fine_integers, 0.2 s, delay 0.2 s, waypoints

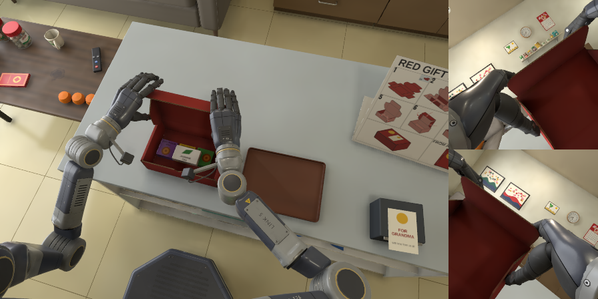R 595 -95 223, 71 26 -66, 62 23 75, 96, tips 17 -12 123, 21 104 125, 4 107 125, -12 107 122, -28 105 102. L 595 98 223, 71 -26 -66, -62 22 -75, 96, tips 16 12 123, 21 -106 124, 4 -106 125, -12 -107 121, -28 -104 102. Base. Camera 202 -251 952, 37 14 -92, 26 -96 -4
59510,-9509,22308,14202,20536,9303,9600,1736,-1205,12258,2058,10399,12478,377,10672,12486,-1229,10679,12177,-2828,10462,10208,59550,9776,22331,-14344,20387,-9289,9600,1558,1224,12299,2118,-10569,12404,384,-10621,12498,-1229,-10688,12118,-2822,-10436,10223,0,0,0

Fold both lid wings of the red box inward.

59602,-9562,22279,14161,20430,9317,9600,1719,-740,12338,2065,10596,12456,396,10599,12441,-1224,10675,12180,-2792,10432,10239,59649,9866,22229,-14363,20369,-9305,9600,1718,1062,12351,2122,-10571,12403,380,-10635,12496,-1226,-10702,12114,-2815,-10461,10202,22,19,2
